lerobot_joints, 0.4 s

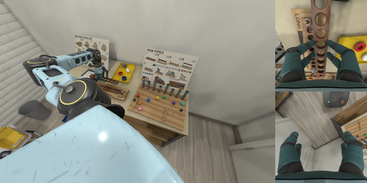R joints -13 123 35 120 127 -89 -46, 365 -262 406, 0 0 -100, 0 100 0, 112, tips 19 -66 131, 19 66 131, -19 66 131, -19 -66 131. L joints 102 115 -118 80 -92 72 0, 213 680 113, 1 0 -100, 84 55 1, 28, tips 19 21 130, 19 -23 131, -19 -22 131, -19 21 131. Torso joints 731. Base. Head 52 53. Camera 97 60 663, 37 48 -80, 79 -61 0
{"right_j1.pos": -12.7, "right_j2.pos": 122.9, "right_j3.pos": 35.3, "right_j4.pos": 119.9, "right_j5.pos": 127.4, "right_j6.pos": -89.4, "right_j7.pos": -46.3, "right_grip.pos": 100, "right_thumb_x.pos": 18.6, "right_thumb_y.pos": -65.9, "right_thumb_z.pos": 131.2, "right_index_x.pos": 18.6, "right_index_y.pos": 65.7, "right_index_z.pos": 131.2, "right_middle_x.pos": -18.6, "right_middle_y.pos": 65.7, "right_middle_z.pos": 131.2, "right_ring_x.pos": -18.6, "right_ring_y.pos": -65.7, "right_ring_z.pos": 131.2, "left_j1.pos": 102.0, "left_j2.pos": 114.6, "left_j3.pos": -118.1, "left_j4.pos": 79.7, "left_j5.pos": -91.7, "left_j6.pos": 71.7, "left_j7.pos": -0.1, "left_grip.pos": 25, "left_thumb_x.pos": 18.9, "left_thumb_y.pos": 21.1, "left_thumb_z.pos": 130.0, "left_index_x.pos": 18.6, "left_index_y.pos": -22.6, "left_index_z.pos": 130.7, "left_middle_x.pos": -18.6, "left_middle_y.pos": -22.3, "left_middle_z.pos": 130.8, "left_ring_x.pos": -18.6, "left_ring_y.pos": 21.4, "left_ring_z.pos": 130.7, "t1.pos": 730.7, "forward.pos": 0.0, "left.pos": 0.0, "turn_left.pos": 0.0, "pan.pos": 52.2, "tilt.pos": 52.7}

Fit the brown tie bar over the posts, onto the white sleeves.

{"right_j1.pos": -12.7, "right_j2.pos": 122.9, "right_j3.pos": 35.3, "right_j4.pos": 120.0, "right_j5.pos": 127.4, "right_j6.pos": -89.5, "right_j7.pos": -46.3, "right_grip.pos": 100, "right_thumb_x.pos": 18.6, "right_thumb_y.pos": -65.8, "right_thumb_z.pos": 131.2, "right_index_x.pos": 18.6, "right_index_y.pos": 65.7, "right_index_z.pos": 131.2, "right_middle_x.pos": -18.6, "right_middle_y.pos": 65.7, "right_middle_z.pos": 131.2, "right_ring_x.pos": -18.6, "right_ring_y.pos": -65.7, "right_ring_z.pos": 131.2, "left_j1.pos": 100.3, "left_j2.pos": 117.3, "left_j3.pos": -116.9, "left_j4.pos": 87.1, "left_j5.pos": -93.8, "left_j6.pos": 71.6, "left_j7.pos": 4.8, "left_grip.pos": 11, "left_thumb_x.pos": 18.9, "left_thumb_y.pos": 3.1, "left_thumb_z.pos": 123.0, "left_index_x.pos": 18.6, "left_index_y.pos": 8.4, "left_index_z.pos": 115.7, "left_middle_x.pos": -18.6, "left_middle_y.pos": 8.7, "left_middle_z.pos": 116.3, "left_ring_x.pos": -18.6, "left_ring_y.pos": -9.5, "left_ring_z.pos": 116.3, "t1.pos": 730.7, "forward.pos": 0.0, "left.pos": 0.0, "turn_left.pos": 0.0, "pan.pos": 52.1, "tilt.pos": 52.7}
